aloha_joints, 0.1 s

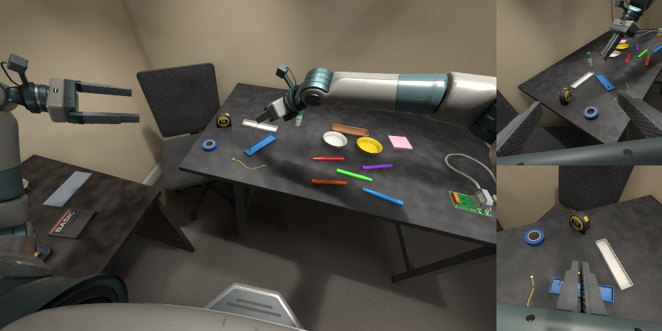R joints 96 24 -100 100 -110 42 34, 704 74 158, 43 56 -71, 80 -61 0, 5. L joints 14 53 29 109 103 -84 143, 554 447 264, 61 -70 -37, -78 -63 -9, 128. Torso joints 599. Camera 131 16 560, 64 12 -76, 18 -98 0
[0.246, 0.923, 0.512, 1.899, 1.804, -1.458, 2.497, 1.00, 1.670, 0.426, -1.739, 1.746, -1.921, 0.724, 0.600, 0.04, 0.599]

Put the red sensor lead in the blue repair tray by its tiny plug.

[0.246, 0.923, 0.512, 1.898, 1.805, -1.458, 2.496, 1.00, 1.640, 0.450, -1.750, 1.682, -1.868, 0.680, 0.486, 0.04, 0.599]
